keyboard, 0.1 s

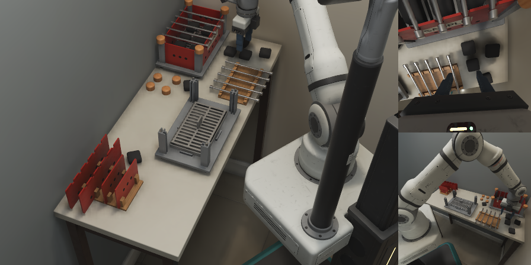R 156 1183 1516, 0 100 -1, 50 1 87, 56. Base. Camera 1271, 0 73 68, 100 0 0

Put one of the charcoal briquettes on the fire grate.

> d2 f9 w5 q2
